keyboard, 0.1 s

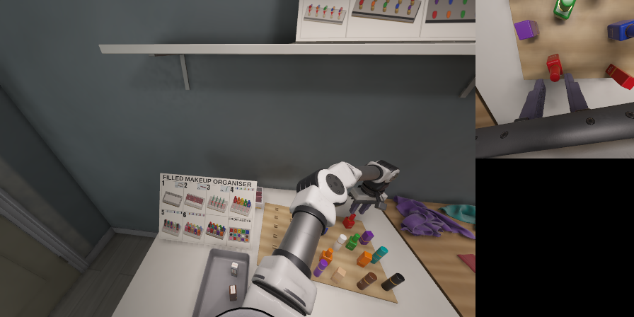R 524 587 441, 0 100 0, -100 0 4, 30. Base. Camera 712, 0 57 82, 100 0 0

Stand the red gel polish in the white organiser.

> f10 w1
